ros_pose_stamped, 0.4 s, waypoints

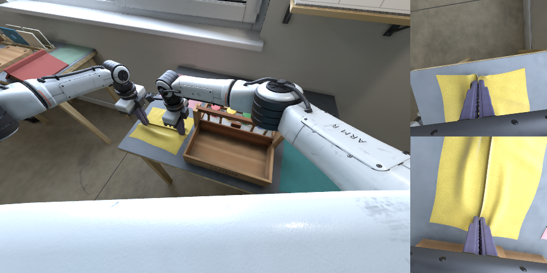R 497 94 14, 0 0 -100, 94 -34 0, 2. L 562 274 14, 0 0 -100, 94 -34 0, 3. Base. Head -2 58. Camera 139 -2 541, 53 -2 -85, -3 -100 0
right_pose: {position: {x: 0.4966, y: 0.0935, z: 0.0139}, orientation: {x: 0.818, y: 0.575, z: -0.002, w: 0.000}}
right_gripper: {position: 0.0024}
left_pose: {position: {x: 0.5615, y: 0.2741, z: 0.0138}, orientation: {x: -0.820, y: -0.572, z: 0.001, w: 0.001}}
left_gripper: {position: 0.0028}
base: {forward: 0.0000, left: 0.0000, turn_left: 0.000}
head: {pan: -0.035, tilt: 1.014}

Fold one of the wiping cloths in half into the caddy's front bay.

right_pose: {position: {x: 0.4966, y: 0.0937, z: 0.0349}, orientation: {x: 0.818, y: 0.575, z: -0.003, w: 0.001}}
right_gripper: {position: 0.0037}
left_pose: {position: {x: 0.5613, y: 0.2747, z: 0.0338}, orientation: {x: -0.820, y: -0.572, z: 0.002, w: 0.001}}
left_gripper: {position: 0.0039}
